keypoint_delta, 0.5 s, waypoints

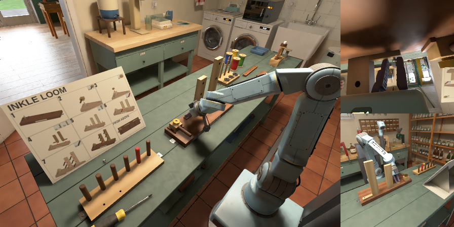R 112 544 635, -45 78 43, -69 0 -72, 18. Camera 601, 3 65 76, 100 -5 0

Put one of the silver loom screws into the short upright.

R477483518541533460537527479
